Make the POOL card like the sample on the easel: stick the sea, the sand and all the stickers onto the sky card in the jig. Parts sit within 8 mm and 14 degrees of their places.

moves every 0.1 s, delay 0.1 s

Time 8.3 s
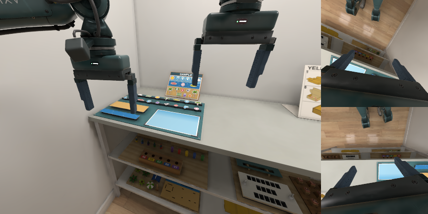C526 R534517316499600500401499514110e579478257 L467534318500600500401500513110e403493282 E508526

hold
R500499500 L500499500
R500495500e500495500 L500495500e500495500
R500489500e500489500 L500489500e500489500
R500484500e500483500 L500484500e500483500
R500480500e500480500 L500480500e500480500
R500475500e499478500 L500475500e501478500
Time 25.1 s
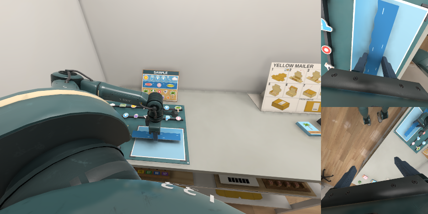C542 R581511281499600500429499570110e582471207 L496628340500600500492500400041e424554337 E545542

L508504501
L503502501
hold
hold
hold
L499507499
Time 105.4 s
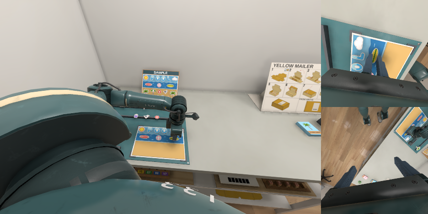C542 R581511281499600500429499570110e582471207 L516631338500600500492500400013e442567341 E545542

L500509500
L500507500
L500504500
hold
hold
L500497500
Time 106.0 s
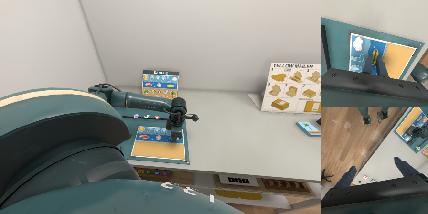C542 R581511281499600500429499570110e582471207 L517633339500600500492500400013e442568341 E545542

L498489501500500500540
L489480507500500500540
L477477513500500500540
L464484520500499500540
L454494524500499500538
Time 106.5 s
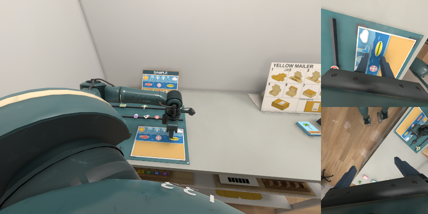C542 R581511281499600500429499570110e582471207 L508624343500600500493500400042e433561340 E545542

L449499527500499500500
L449500527500499500500
L450500528500498500500
L450500528
L449500528500499500500
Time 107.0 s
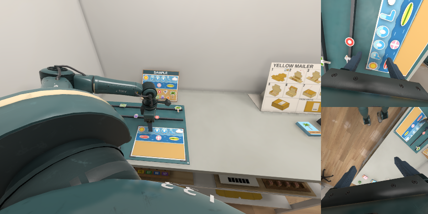C542 R581511281499600500429499570110e582471207 L481624357500600500495500400071e414545333 E545542

L449500527500499500500
L449500528
L449500528500499501500
L449500528500498501500
L449501527
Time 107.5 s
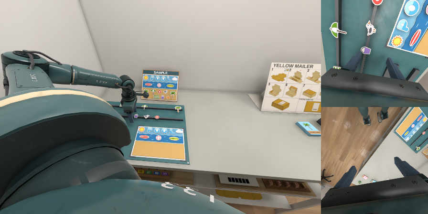C542 R581511281499600500429499570110e582471207 L457624370500600500497500400071e408534327 E545542

L449501527500499500500
L449500527500499500500e495499495
L449500528500499500500e498503498
L450500528500499500500
L449501527
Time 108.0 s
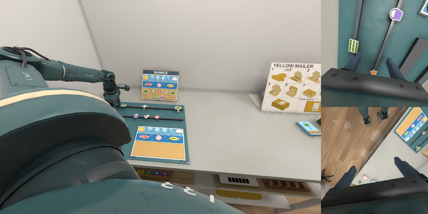C542 R581511281499600500429499570110e582471207 L430624385500600500499500400071e405531325 E545542

L450500528501499500500
L452502527
L454502525500499501500
L463503520500498501500
L473503515
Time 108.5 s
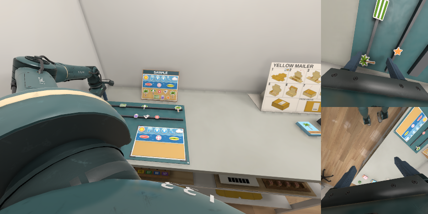C542 R581511281499600500429499570110e582471207 L405624398500600499501499400071e409538329 E545542

L484502509
L492501505500499501500
L497500502
L499500501
L499500501501500500500
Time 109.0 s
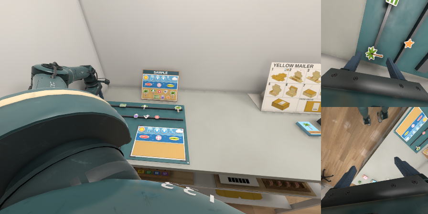C542 R581511281499600500429499570110e582471207 L399625401500600499503499400071e414545332 E545542

hold
hold
hold
L501507500
L503514500
L503514500
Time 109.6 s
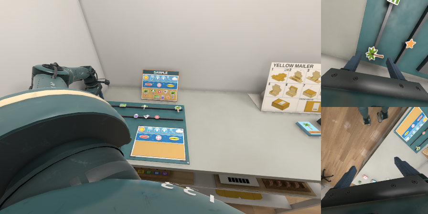C542 R581511281499600500429499570110e582471207 L399627402500600500503500400071e414545333 E545542

L501507501
L499502500
L500501500
hold
L500500500500500500483
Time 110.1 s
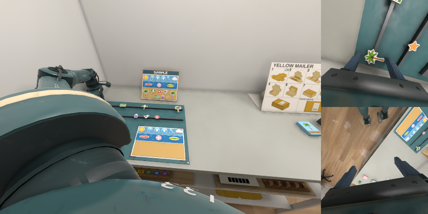C542 R581511281499600500429499570110e582471207 L399630402500600500503500400071e416548333 E545542

hold
L500500500
hold
L500499501500500500497
L500493500
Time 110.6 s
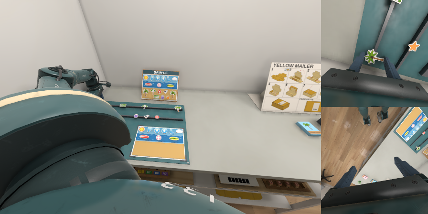C542 R581511281499600500429499570110e582471207 L399630402500600500503500400055e416548333 E545542

L502486498
L510485490
L520488480
L529493468
L535497461
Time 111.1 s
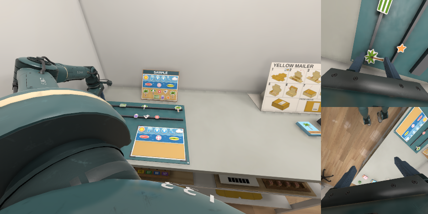C542 R581511281499600500429499570110e582471207 L407624394499600501503501400055e407535327 E545542

L539500458
L540500459e490478485
L540500459
L539500459499500499500
L539500459
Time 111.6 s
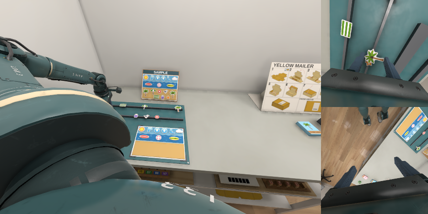C542 R581510281499600500429499570110e582471207 L427624373500600501503501400055e402522319 E545542

L539500459
L539500459
L539500459
L538500460
L538500460
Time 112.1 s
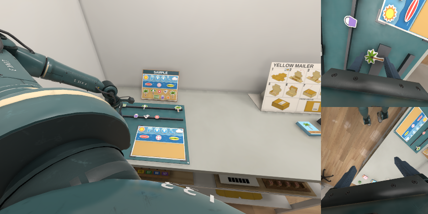C542 R581510281499600500429499570110e582471207 L447624352500600500503500400055e403518319 E545542

L538501459e501513506
L538502460
L536506463
L532511466
L527513472
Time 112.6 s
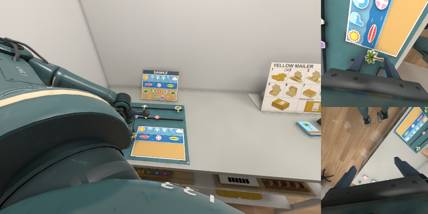C542 R581511281499600500429499570110e582471207 L465626334500600500503500400055e404525323 E545542

L520513479
L511512488
L504512495
L500509499
L500506500
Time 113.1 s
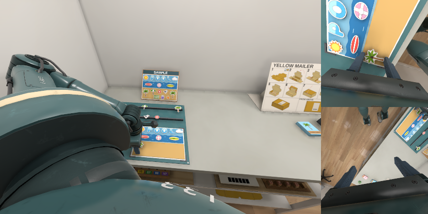C542 R581511281499600500429499570110e582471207 L472632326500600500503500400055e408537328 E545542

hold
hold
hold
L500500500500500500505
hold
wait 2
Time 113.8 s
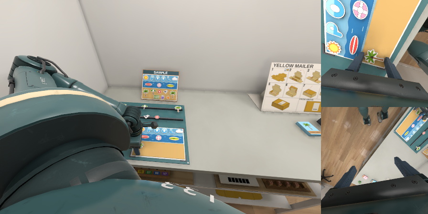C542 R581511281499600500429499570110e582471207 L472633326500600500503500400060e409538329 E545542

L500497500
L500492500
L500490500500500500482
L499493500
hold
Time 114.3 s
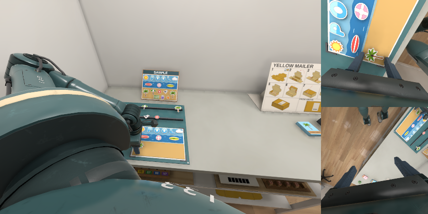C542 R581511281499600500429499570110e582471207 L472630326500600500503500400050e408536328 E545542

L500500500
hold
hold
L500502500
L500506500
L500509500
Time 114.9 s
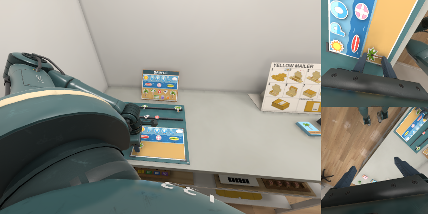C542 R581511281499600500429499570110e582471207 L472631326500600500503500400042e408536328 E545542

L500508500
L500505500
hold
hold
L500496500
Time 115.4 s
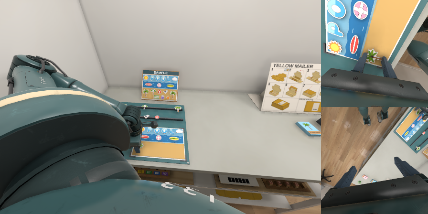C542 R581511281499600500429499570110e582471207 L472632326500600500503500400042e409537329 E545542

L500489502500500500515
L500481512
L500479525
L500485540500501500500
L501494550499502500500
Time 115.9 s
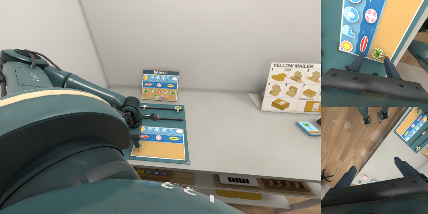C542 R581511281499600500429499570110e582471207 L472625333500600501503501400057e407533327 E545542

L501499555500502500500
L500500556500502500500
L500500555500502500500
L500500555501502500500
L500500555501502500500
